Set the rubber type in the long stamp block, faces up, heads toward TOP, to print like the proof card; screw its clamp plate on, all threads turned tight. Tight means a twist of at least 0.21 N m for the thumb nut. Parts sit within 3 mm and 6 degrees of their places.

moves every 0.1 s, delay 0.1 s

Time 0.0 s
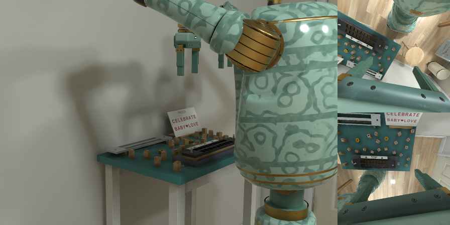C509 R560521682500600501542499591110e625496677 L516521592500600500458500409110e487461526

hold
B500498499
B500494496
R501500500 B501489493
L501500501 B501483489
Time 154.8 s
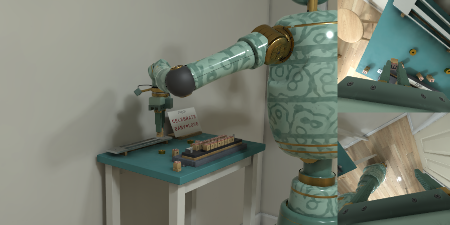C509 R673521749501600501578499563110e729496716 L495577628499600500528500596017e510524558

L548500494500457499500
L548500494500457499500
L548500494500457499500
L547501495500458499500
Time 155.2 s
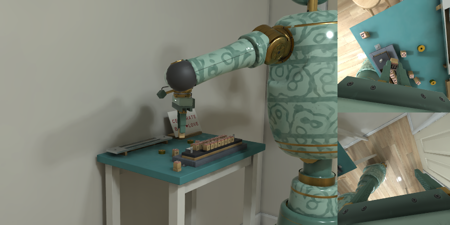C509 R673521749501600501578499563110e729496716 L517577626499600500461499592017e510519553

L542504495500462499500e503510503
L536510496500468499500
L523518497500480499500
L510524498500491500500
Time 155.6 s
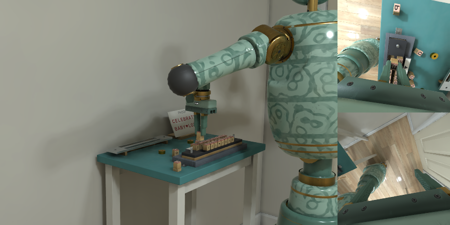C509 R673521749501600501578499563110e729496715 L531581624499600500425499566017e512524554

L502520499
L500512500
L501505500500500500500
hold
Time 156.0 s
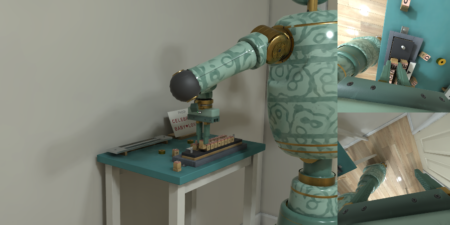C509 R673521749501600501578499563110e729496716 L532587624499600500424499565017e513527554

L500500500
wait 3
L500500500
L500503500
L500505500
L501505500
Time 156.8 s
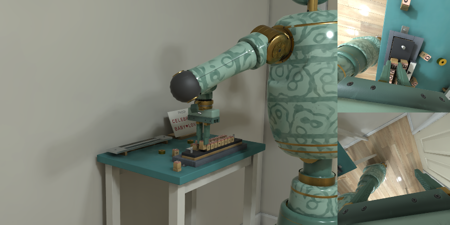C509 R673521749501600501578499563110e729496715 L532588624499600500424500565017e513528554

L500505500
L500506500
L500506500
L500505499
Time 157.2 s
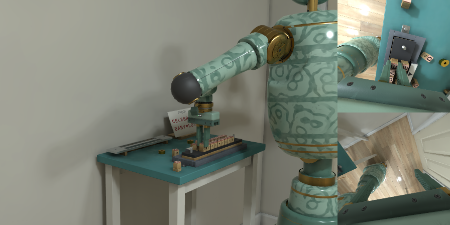C509 R673521749501600501578499563110e729496715 L532591624499600500424500565017e514529554

L500503499
L500501499500500500510
L500500499500500500504
hold
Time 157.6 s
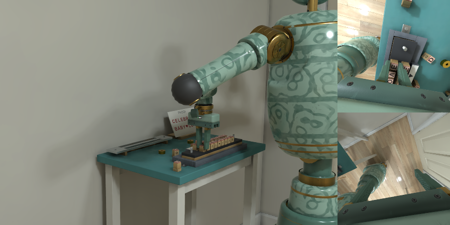C509 R673521749501600501578499563110e729496716 L532592624499600500424500565027e514529554

hold
hold
hold
L500490500
L498481501
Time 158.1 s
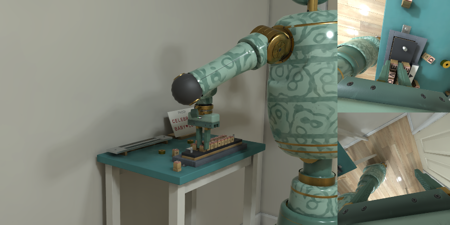C509 R673521749501600501578499563110e729496716 L532592624499600500424500565021e514529554

L490472506
L478470512500500500540
L463480521500500500540
L452493527500500500540
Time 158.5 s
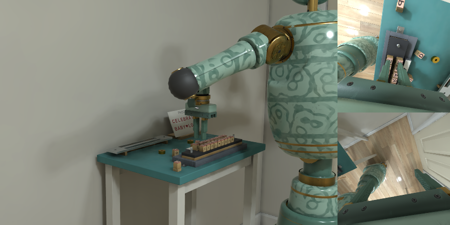C509 R673521749501600501578499563110e729496716 L526580627499600500424499565047e511525557

L446499531500500500519
L445500531
L445500531e497514535
L444500531e498514539
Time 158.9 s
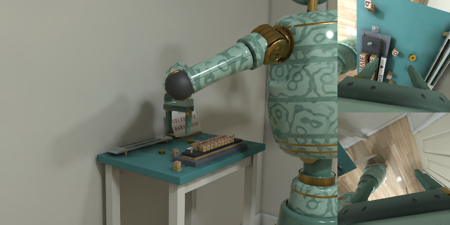C509 R673521749501600501578499563110e729496716 L504580640500600500424500565080e509529570

L445500531
L444500532
L445500531
L449502529
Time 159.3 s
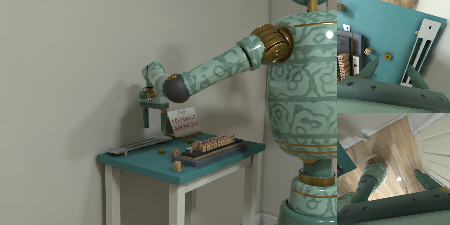C509 R673521749501600501578499563110e729496716 L481579653501600500424501565080e508532589

L460509522
L474516515
L487516507
L495512502
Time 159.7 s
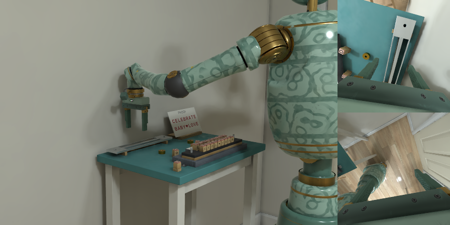C509 R673521749501600501578499563110e729496716 L467583661501600500424501565080e510531604

L499507499
hold
hold
hold
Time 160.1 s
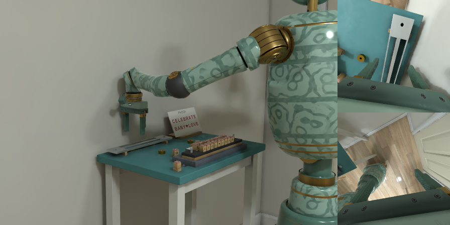C509 R673521749501600501578499563110e729496716 L466586662500600500424500565080e510531604

hold
L503507503
L505514506
L507523508
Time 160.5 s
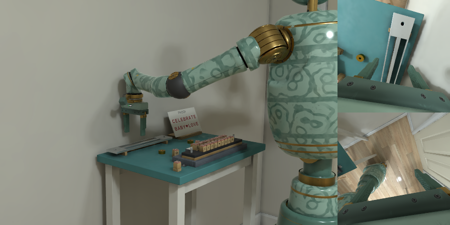C509 R673521749501600501578499563110e729496716 L467589663500600500424500565080e511532605

L507527508
L505524506
L502516502
L500509500
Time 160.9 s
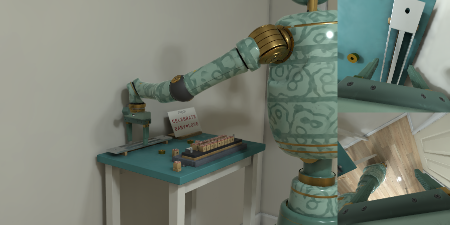C509 R673521749501600501578499563110e729496716 L469598665500600500424500565080e513535608

L500505499
L500502500
hold
hold
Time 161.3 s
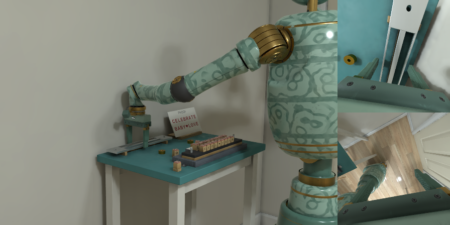C509 R673521749501600501578499563110e729496716 L469600665500600500424500565080e514535609

L500500500500499500460
L500500499500499500460
L500499500500500500460
L500499500500500500490
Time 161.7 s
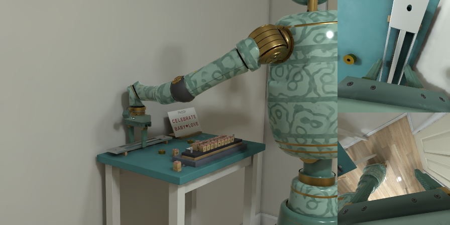C509 R673521749501600501578499563110e729496716 L469600665500600500423500564060e514535609

L500499500500500500490
L501499499500500500490
hold
hold
L500499500
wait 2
L500489500
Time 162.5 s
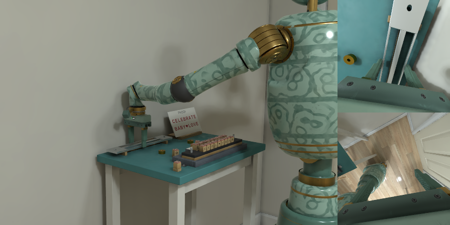C509 R673521749501600501578499563110e729496716 L469600665500600500423500564060e514535609

L501478499
L507464494500500500500
L515457487
L527468477
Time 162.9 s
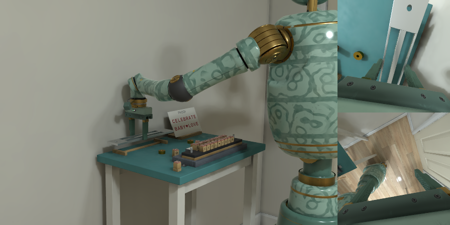C509 R673521749501600501578499563110e729496716 L472587663499600500423499564060e511534601

L538484470
L546496468
L549499471
L552500476
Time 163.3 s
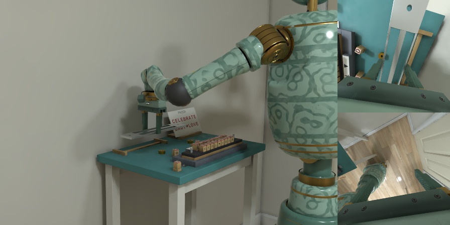C509 R673521749501600501578499563110e729496716 L489583651498600500423499564060e510535582

L554500481
L556500486
L556500489
L557500491
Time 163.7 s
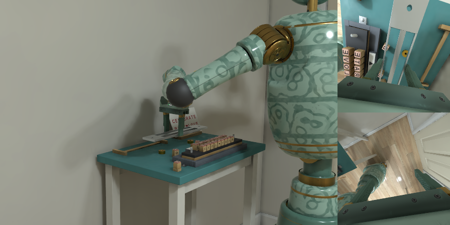C509 R673521749501600501578499563110e729496716 L508584645499600500423499564060e510534574

L556499492
L557499493
L554500494e505511507
L541503495
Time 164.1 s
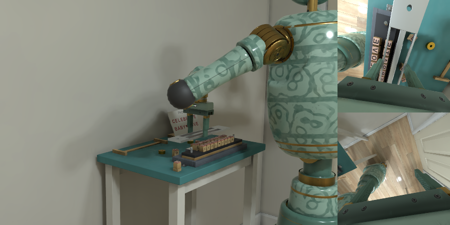C509 R673521749501600501578499563110e729496716 L531584642498600500423499564060e511535573

L528507496
L514508498
L505506499
L501503500
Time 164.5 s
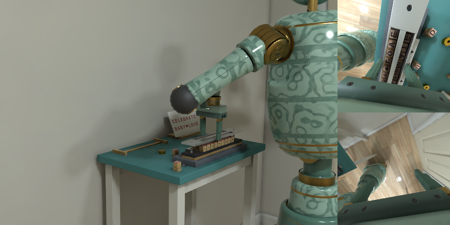C509 R673521749501600501578499563110e729496715 L541587641499600500423500564060e514540575

hold
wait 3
L500500500
L500502500501500500500
L500504499
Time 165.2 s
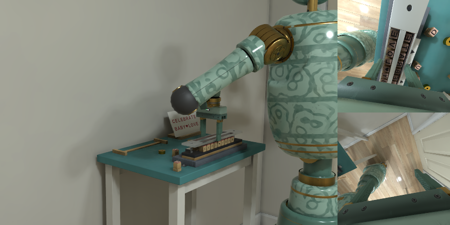C509 R673521749501600501578499563110e729496715 L541588641499600500423500564060e514540574

L500504499
L500504500
L501505500
L500505499
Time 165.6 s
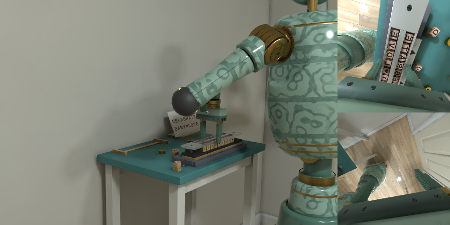C509 R673521749501600501578499563110e729496715 L541590641499600500423499564060e515542573

L500505499
L500505500
L501505500
L500505500
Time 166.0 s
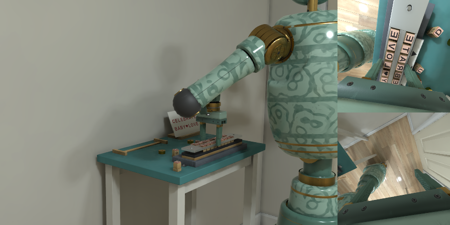C509 R673521749501600501578499563110e729496715 L541592641499600500423499564060e516542573

L500505499
hold
L500501500500500500514
hold
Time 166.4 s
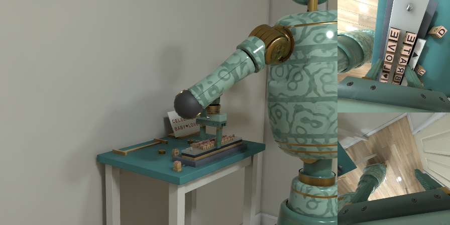C509 R673521749501600501578499563110e729496715 L541594641499600500423499564060e517543573

hold
hold
hold
hold
L501492500
